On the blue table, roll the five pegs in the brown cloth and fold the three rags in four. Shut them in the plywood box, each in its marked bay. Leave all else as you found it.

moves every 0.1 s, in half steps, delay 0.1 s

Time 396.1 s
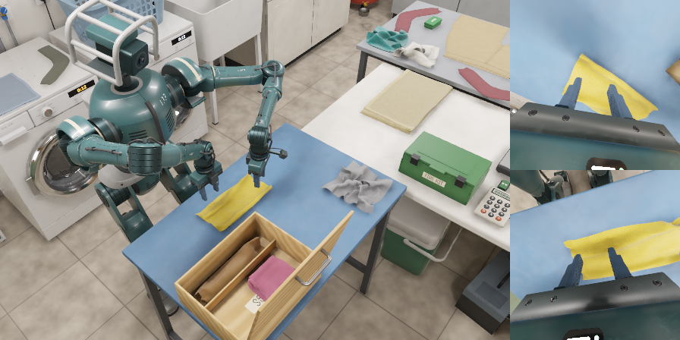C545 R450802517503600497567500574047e421703464 L494802532498600501465500406048e508735604

R518500515 L492500468502534505500
R519500517499500497500 L492500468503532503500
R521502518497500497500 L486502466503530503503
R525502521e515518518 L478504465501522503500
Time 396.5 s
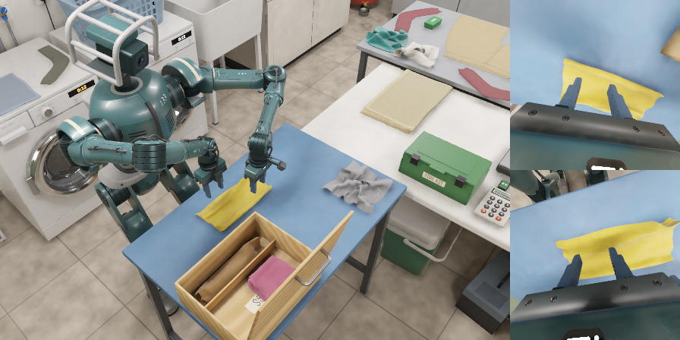C545 R454802521505600495567500574050e423704468 L492802525495600504443501418048e510735595

R530504525e516536510 L469504462499514502500
R533506528e516546508 L460506457499506502500
R531506527e515544511 L459506459
R522504522e511528512 L466504469
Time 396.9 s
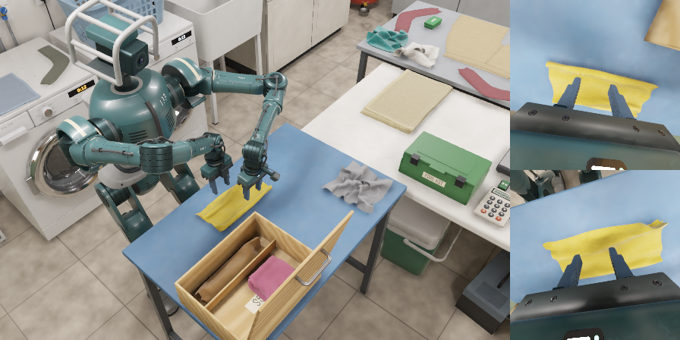C545 R459803526506600494567500574050e426710471 L486803517494600506433500426051e510736585

R516504516 L477504480
L491502490
hold
L500500500
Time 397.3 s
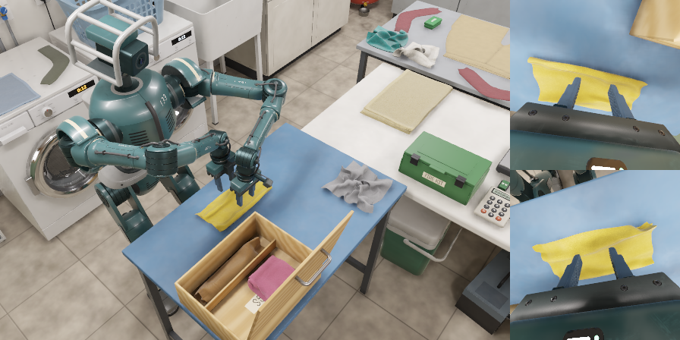C545 R463804529506600494567500574050e428715473 L481804512494600506433500425051e509737579

hold
hold
R501506498e499508496 L502504501
R503514497e501524492 L502508501
R504520495e499528489 L504512501
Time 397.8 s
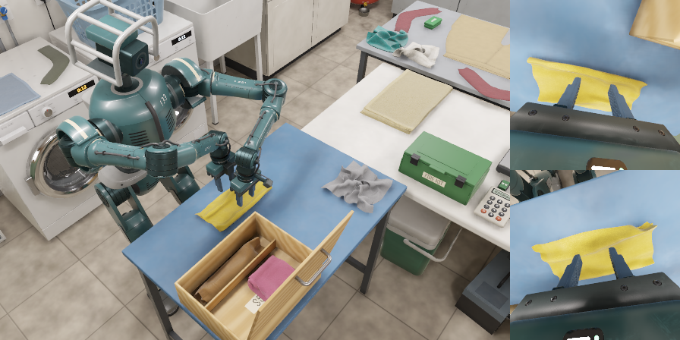C545 R463805529506600494567500574050e428715473 L482805512494600505433500425051e509737579

R502524494e501532492 L504512499
R503528492e501528496 L506514500
R504528493 L504514499
R502526494 L503516503
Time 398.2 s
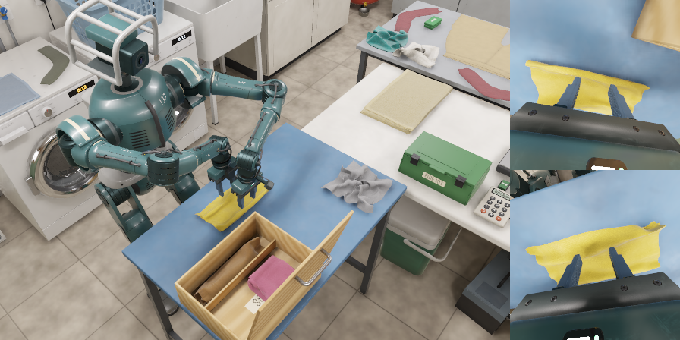C545 R464810527506600494567500574050e428721471 L482807512494600506433500425051e509738579

R499524497e499526496 L501514503
R495524502e499532496 L496518505
R494524506e499532497 L491522508e499506502
R490520509e500528500 L490522511e499508504
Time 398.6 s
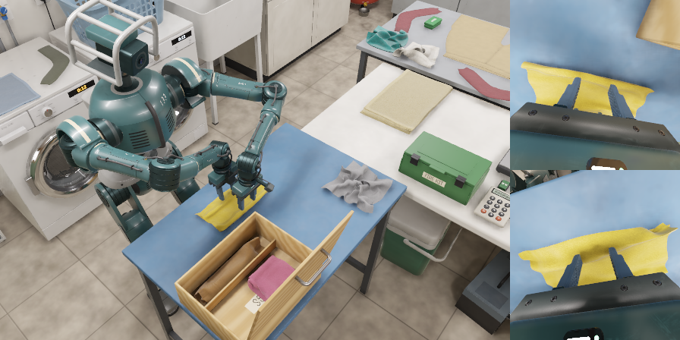C545 R463815527506600494567500574050e428726471 L482811513494600506433500425051e509740579

R490514509e498526499 L490520511
R494510506e497526497 L490524509
R497508503e497520497 L494526506
Re499512497 L497524503
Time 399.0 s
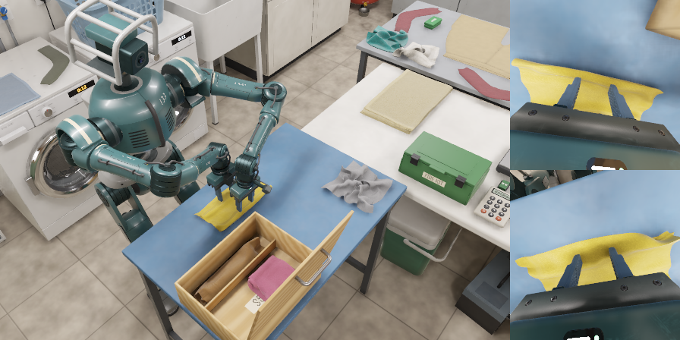C545 R462818529506600494567500574050e428732471 L480816515494600506433500425051e509741580

L500516500500500500497
R500500500 L500510500
hold
hold
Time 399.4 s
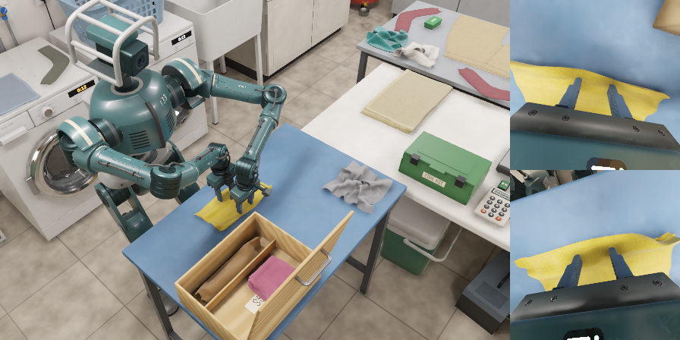C545 R462819529506600494567500574050e428734470 L480819515494600506433500425048e508744580

hold
hold
L500500500500500500503
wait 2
L500500500500500500497
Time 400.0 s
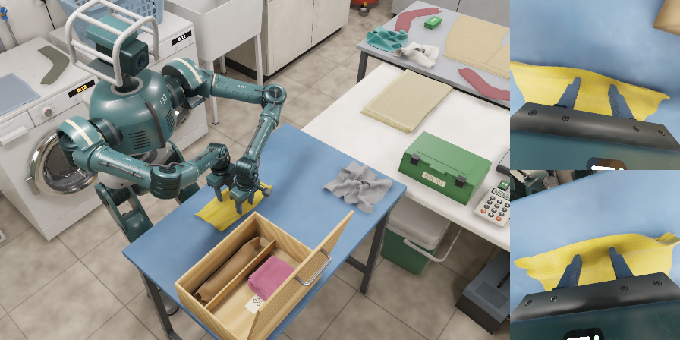C545 R462819529506600494567500574050e428734470 L480819515494600506433500425051e508744580

R500502500 L498502499
R500506500 L498506499
R500508500 L500508500
R500506500 L500508500
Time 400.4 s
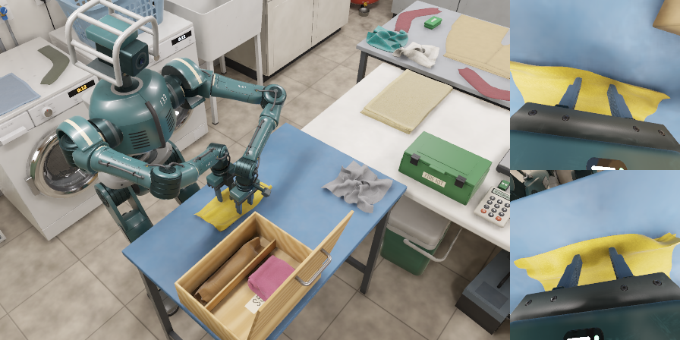C545 R462819529506600494567500574050e428734470 L480819515494600506433500425048e508744580

R500508500
R500508500500498500494 L499508502501500503497
R500506500
hold
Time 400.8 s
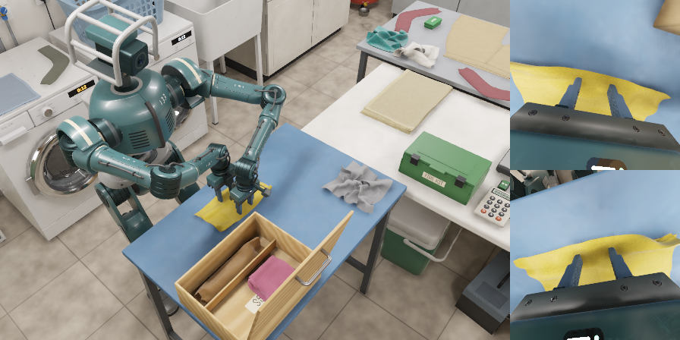C545 R462819529506600494567500575045e428734471 L480819515494600506433500425047e508744580

hold
R500506500500500500496 L500506500500502500495
hold
L500506500499500502500
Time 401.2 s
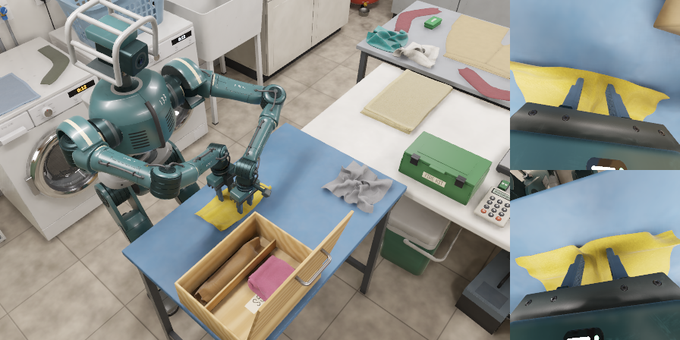C545 R462819529506600494566500575041e428734471 L480819515494600506433501426041e508744580

hold
R501506498500500500495 L499508502499500502495
hold
L499506502
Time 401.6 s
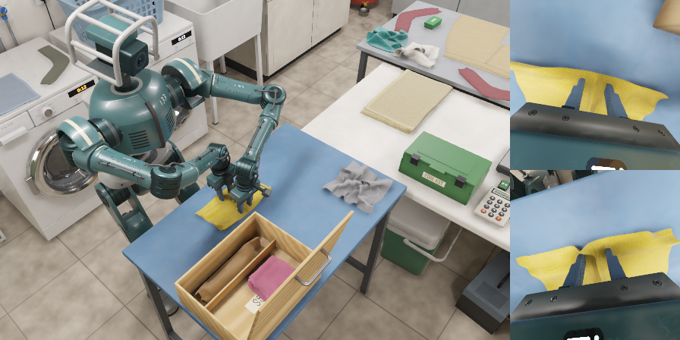C545 R462819529507600494566500575036e428734471 L480819515494600506433500426036e508744580

hold
R501506498500500500495 L500508500502500501496
hold
hold
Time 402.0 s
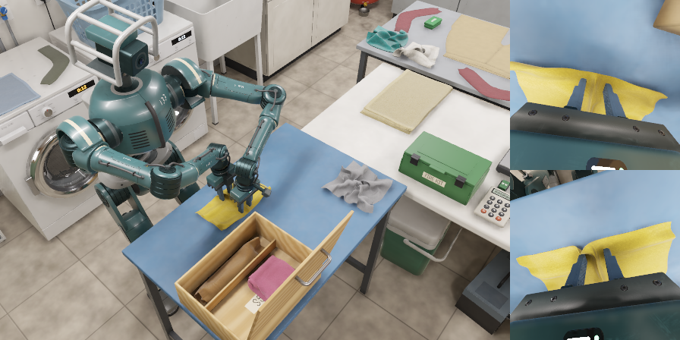C545 R462819529506600494566500575031e428734471 L480819515494600506433500426033e508744580

L499506502499500502500
R500506500500500500496 L499506502499500502495
hold
R500506500500500500495 L498506499500500500495
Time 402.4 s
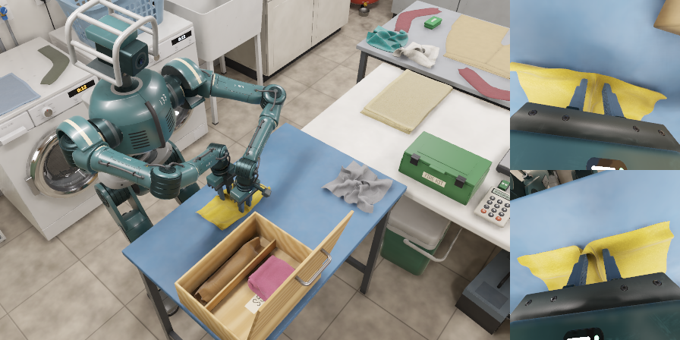C545 R462819529507600494566500575028e428734471 L480819515494600506433500426028e508744580

hold
L500508500
hold
R501508498500500500496 L500506500499500502495
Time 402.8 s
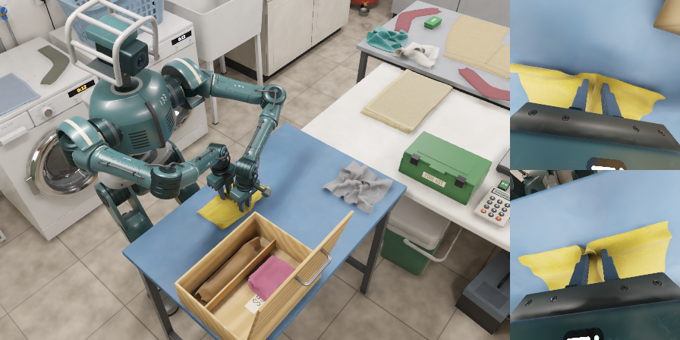C545 R462819529507600494566500575023e428734471 L480819515494600506433500425023e508744580

hold
R501506498500500500494 L500508500501500503496
hold
R499506497500500500496 L500506500500500500495
